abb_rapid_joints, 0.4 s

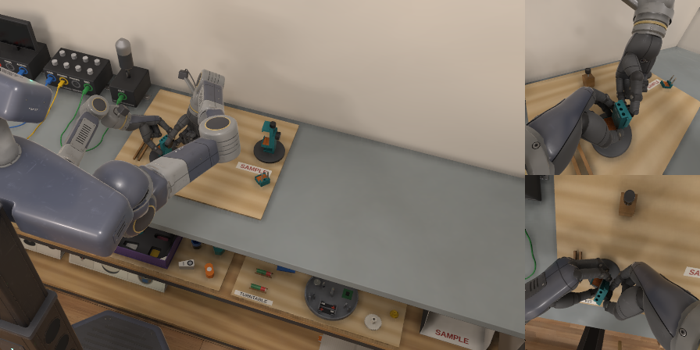R joints 17 81 -105 39 119 -83 48, 536 -87 913, -71 51 -49, 48 -16 -86, 9, tips 15 30 124, 17 64 125, 6 44 64, -9 41 57, -22 41 51. L joints -41 36 50 69 25 -75 -16, 542 -59 881, -26 -64 -73, -93 36 1, 29, tips 16 -22 125, 24 -66 125, 7 -67 125, -10 -43 56, -22 -42 51. Torso joints 616. Base. Camera -529 -680 2255, 60 17 -78, 31 -95 3
T_ROB_R: MoveAbsJ [16.8,81.4,-104.8,39.1,119.2,-83.2,47.9], vmax, fine, tool0;
T_ROB_R: g_MoveTo 9.4;
T_ROB_R: Set_thumb [15.1,29.6,124.4];
T_ROB_R: Set_index [16.9,64.0,125.0];
T_ROB_R: Set_middle [6.3,44.0,63.6];
T_ROB_R: Set_ring [-9.2,41.3,56.7];
T_ROB_R: Set_little [-21.6,41.0,51.2];
T_ROB_L: MoveAbsJ [-41.3,35.9,50.4,69.5,24.5,-75.3,-16.2], vmax, fine, tool0;
T_ROB_L: g_MoveTo 29.2;
T_ROB_L: Set_thumb [16.1,-22.3,124.7];
T_ROB_L: Set_index [24.4,-65.6,124.8];
T_ROB_L: Set_middle [6.9,-67.3,124.9];
T_ROB_L: Set_ring [-10.3,-43.1,56.0];
T_ROB_L: Set_little [-22.0,-41.5,50.8];
Set_torso [616.4];
Set_base [0.0,0.0,0.0];

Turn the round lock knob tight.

T_ROB_R: MoveAbsJ [16.9,81.4,-104.9,39.6,119.1,-83.0,48.2], vmax, fine, tool0;
T_ROB_R: g_MoveTo 20.4;
T_ROB_R: Set_thumb [14.9,19.2,124.4];
T_ROB_R: Set_index [16.3,73.7,125.1];
T_ROB_R: Set_middle [6.3,43.2,66.2];
T_ROB_R: Set_ring [-10.0,40.6,57.5];
T_ROB_R: Set_little [-21.0,40.5,51.6];
T_ROB_L: MoveAbsJ [-41.2,35.8,50.5,69.3,24.5,-75.1,-16.4], vmax, fine, tool0;
T_ROB_L: g_MoveTo 41.8;
T_ROB_L: Set_thumb [15.4,-14.9,124.3];
T_ROB_L: Set_index [24.3,-74.5,124.8];
T_ROB_L: Set_middle [6.9,-75.8,125.0];
T_ROB_L: Set_ring [-10.4,-42.3,57.4];
T_ROB_L: Set_little [-21.8,-41.0,52.8];
Set_base [0.0,-0.1,0.0];
